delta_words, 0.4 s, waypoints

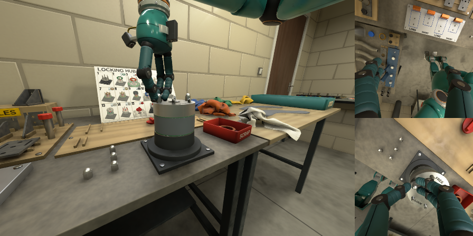R -45 16 272, 0 100 0, 36 0 93, 10, tips 0 -14 145, 12 12 147, -12 13 147. L -460 -245 -171, 0 100 0, 77 0 64, 126, tips 0 75 145, 12 -74 147, -12 -74 147. Base. Head -40 15. Camera 1017, 0 26 97, 100 0 0

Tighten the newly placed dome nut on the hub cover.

R right 2 up 1 ccw 54 open 8t500496500i500505500m500504500 L up 1 tipaway 0 B500500500
